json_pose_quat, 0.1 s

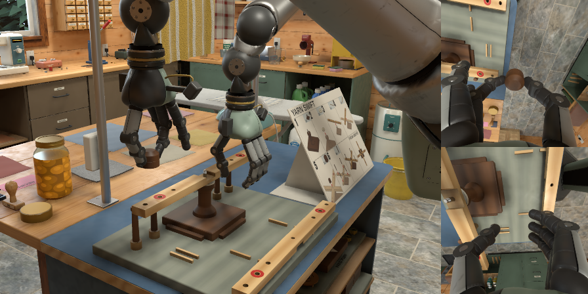R 448 -28 195, 0 -1 -100, -99 17 -1, 48, tips 0 -34 145, 23 32 146, 0 32 147, -23 32 147. L 526 195 298, 0 -1 -100, 9 100 -1, 27, tips 0 24 145, 23 -79 145, 0 -21 146, -23 -79 145. Base. Camera 126 819 548, 38 -87 -31, -92 -40 2
{"right": {"position": [0.448, -0.028, 0.195], "rotation": [0.003, 0.644, -0.765, 0.006], "gripper": 0.048, "thumb": [0.000, -0.034, 0.145], "index": [0.023, 0.032, 0.146], "middle": [0.000, 0.032, 0.147], "ring": [-0.023, 0.032, 0.147]}, "left": {"position": [0.526, 0.195, 0.298], "rotation": [0.002, 0.044, 0.999, -0.003], "gripper": 0.027, "thumb": [0.000, 0.024, 0.145], "index": [0.023, -0.079, 0.145], "middle": [0.000, -0.021, 0.146], "ring": [-0.023, -0.079, 0.145]}, "base": [0.000, 0.000, 0.000]}

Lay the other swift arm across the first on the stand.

{"right": {"position": [0.394, -0.017, 0.193], "rotation": [0.001, 0.644, -0.765, 0.004]}, "left": {"gripper": 0.013, "thumb": [0.000, 0.008, 0.139], "middle": [0.000, 0.002, 0.137]}}
